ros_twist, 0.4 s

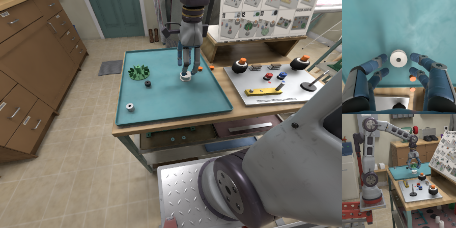R 716 54 57, 0 0 -100, 100 0 0, 48, tips 18 -32 146, 18 32 146, -18 32 146, -18 -32 146. Base. Camera 318 179 317, 57 -9 -81, -16 -99 0

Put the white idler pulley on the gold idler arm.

twist: {linear: {x: -0.004, y: -0.005, z: -0.056}, angular: {x: 0.00, y: 0.01, z: 0.00}}
gripper: {position: 0.048}
thumb: {thumb_x: 0.000, thumb_y: 0.000, thumb_z: 0.000}
index: {index_x: 0.000, index_y: 0.000, index_z: 0.000}
middle: {middle_x: 0.000, middle_y: 0.000, middle_z: 0.000}
ring: {ring_x: 0.000, ring_y: 0.000, ring_z: 0.000}
cmd_vel: {linear: {x: 0.000, y: 0.000}, angular: {z: 0.000}}
